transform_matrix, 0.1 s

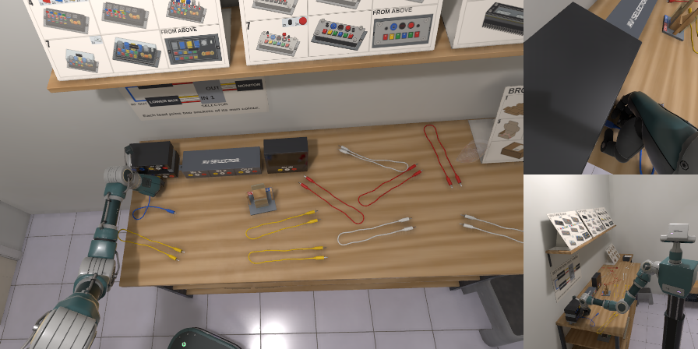R 344 -648 25, 47 -4 -88, -83 -35 -43, 11, tips 17 29 106, 17 66 108, 7 44 74, -10 40 66, -22 39 59. Base. Camera -389 -351 1276, 24 -35 -91, -92 -37 -10
matrix: 0.294 -0.833 0.469 0.344 -0.935 -0.352 -0.039 -0.648 0.197 -0.427 -0.882 0.025; gripper: 0.011; thumb: 0.017 0.029 0.106; index: 0.017 0.066 0.108; middle: 0.007 0.044 0.074; ring: -0.010 0.040 0.066; little: -0.022 0.039 0.059
base: 0.000 0.000 0.000

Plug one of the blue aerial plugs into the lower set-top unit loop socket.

matrix: 0.293 -0.833 0.469 0.345 -0.935 -0.352 -0.041 -0.649 0.199 -0.427 -0.882 0.021; thumb: 0.017 0.028 0.106; little: -0.021 0.039 0.059
